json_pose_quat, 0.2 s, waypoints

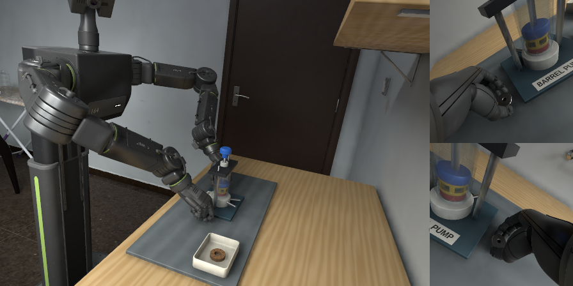R 551 -117 25, 0 24 -97, 100 0 0, 20, tips 13 23 104, 20 56 105, 5 56 105, -9 34 53, -18 33 48. L 528 103 27, 0 -24 -97, -100 1 0, 22, tips 13 -20 104, 20 -54 105, 5 -55 105, -8 -34 55, -18 -33 50. Base. Camera 803 -818 503, -30 90 -32, 93 34 10
{"right": {"position": [0.551, -0.117, 0.025], "rotation": [0.085, -0.703, -0.701, -0.086], "gripper": 0.020, "thumb": [0.013, 0.023, 0.104], "index": [0.020, 0.056, 0.105], "middle": [0.005, 0.056, 0.105], "ring": [-0.009, 0.034, 0.053], "little": [-0.018, 0.033, 0.048]}, "left": {"position": [0.528, 0.103, 0.027], "rotation": [0.083, 0.698, -0.706, 0.084], "gripper": 0.022, "thumb": [0.013, -0.020, 0.104], "index": [0.020, -0.054, 0.105], "middle": [0.005, -0.055, 0.105], "ring": [-0.008, -0.034, 0.055], "little": [-0.018, -0.033, 0.050]}, "base": [0.000, 0.000, 0.000]}

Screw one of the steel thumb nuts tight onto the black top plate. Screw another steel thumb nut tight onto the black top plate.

{"right": {"gripper": 0.006, "thumb": [0.014, 0.037, 0.100], "index": [0.019, 0.047, 0.103], "middle": [0.005, 0.048, 0.103], "ring": [-0.009, 0.034, 0.051], "little": [-0.017, 0.034, 0.046]}, "left": {"position": [0.528, 0.103, 0.026], "gripper": 0.006, "thumb": [0.014, -0.035, 0.100], "index": [0.019, -0.047, 0.102], "middle": [0.005, -0.047, 0.102], "ring": [-0.008, -0.034, 0.052], "little": [-0.017, -0.033, 0.048]}}
